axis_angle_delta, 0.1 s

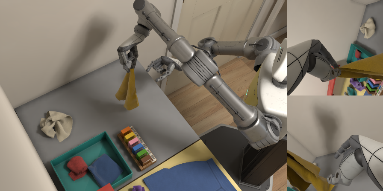R 581 -11 186, 57 76 -31, 80 -60 0, 34, tips 13 16 134, 16 85 136, 7 47 81, -11 43 71. L 663 116 361, -34 62 -71, -82 -57 -10, 0, tips 17 -43 134, 18 -59 135, 7 -49 68, -11 -47 60. Base. Camera 452 919 1504, 9 -52 -85, -96 -26 6

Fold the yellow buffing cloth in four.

right position: 0.0 0.0 0.0; gripper: 3.4; thumb: 0.0 0.0 0.0; index: 0.0 -0.1 0.0; middle: 0.0 0.0 0.0; ring: 0.0 0.0 0.0
left position: 0.0 0.0 0.0; thumb: 0.2 -1.6 -0.6; index: 0.2 1.4 -0.5; middle: 0.0 0.1 0.0; ring: 0.0 0.0 0.0
base: 0.0 0.0 0.0
